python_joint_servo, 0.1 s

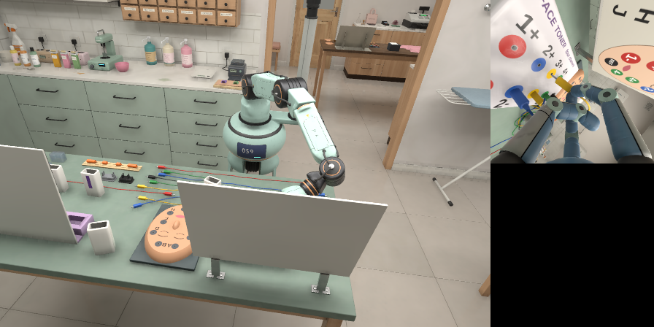R joints -24 63 49 -64 73 113, 700 99 116, 39 -73 -55, 26 -49 83, 12, tips 0 28 102, 7 2 142, -6 2 143. Torso joints 284. Base. Camera 1378 95 755, -84 -8 -54, -12 99 4
arm.servo_j([-0.425, 1.096, 0.854, -1.113, 1.275, 1.972])
arm.gripper.move(0.012)
arm.move_thumb(0.000, 0.028, 0.102)
arm.move_index(0.007, 0.002, 0.142)
arm.move_middle(-0.006, 0.002, 0.143)
torso.move(0.284)
base.move(0.000, 0.000, 0.000)

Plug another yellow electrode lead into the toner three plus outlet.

arm.servo_j([-0.421, 1.098, 0.852, -1.112, 1.273, 1.966])
arm.gripper.move(0.000)
arm.move_thumb(0.000, 0.029, 0.102)
arm.move_index(-0.002, 0.001, 0.137)
arm.move_middle(0.003, 0.001, 0.138)
